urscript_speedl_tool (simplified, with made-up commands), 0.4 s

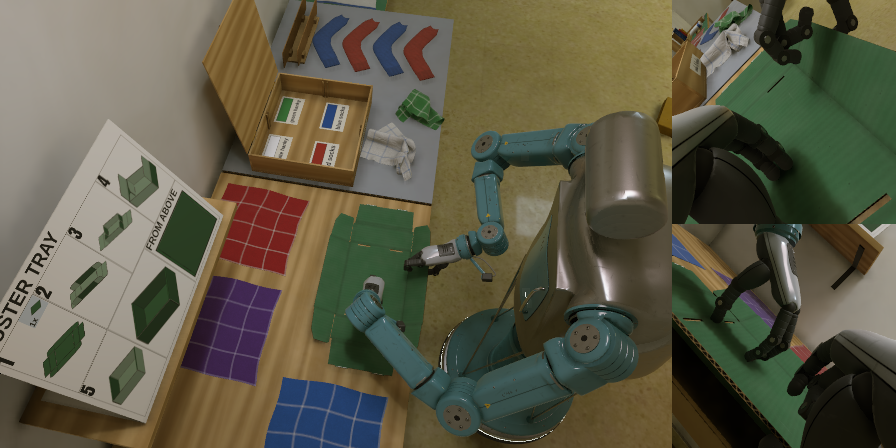R 214 1226 594, -43 90 -3, -90 -44 -7, 25, tips 18 19 106, 17 75 107, 6 44 75. L 94 1239 510, -1 100 0, -18 0 -98, 57, tips 15 -11 124, 21 -83 125, 4 -83 125. Base. Camera 1256, 0 85 52, 100 0 0

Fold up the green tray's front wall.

right: speedl(in_tool([-0.013, 0.037, -0.008, 0.15, -0.05, 0.12]), a=5)
right: rq_move(192)
right: set_thumb([0.000, -0.003, -0.003])
right: set_index([0.000, 0.000, 0.000])
right: set_middle([0.000, 0.000, 0.000])
left: speedl(in_tool([0.001, -0.001, 0.000, 0.00, 0.00, 0.00]), a=5)
left: rq_move(101)
left: set_thumb([0.000, 0.000, 0.000])
left: set_index([0.000, 0.000, 0.000])
left: set_middle([0.000, 0.000, 0.000])
set_base([0.000, 0.000, 0.000])
